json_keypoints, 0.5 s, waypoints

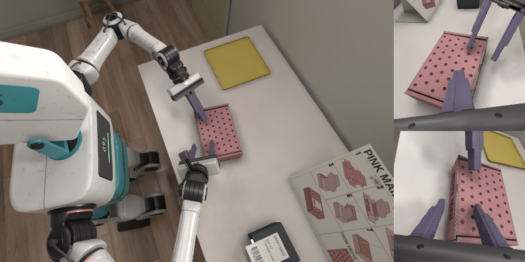R 447 -9 70, 24 70 -67, 96 -8 26, 60. L 471 95 96, 33 -69 -64, -91 -43 0, 0. Base. Camera 401 -265 863, 4 38 -93, 98 -20 -4
{"right": {"points": [417.5, -92.6, 151.0, 408.2, -5.4, 59.8, 485.0, -11.7, 81.0]}, "left": {"points": [432.0, 177.7, 173.7, 462.0, 90.4, 96.4, 480.1, 98.9, 96.4]}, "base": [0.0, 0.0, 0.000]}

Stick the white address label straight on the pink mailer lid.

{"right": {"points": [418.2, -92.5, 148.2, 408.0, -5.9, 56.7, 484.8, -12.2, 76.8]}, "left": {"points": [430.9, 171.6, 150.2, 460.9, 84.2, 73.1, 479.2, 92.8, 73.1]}}
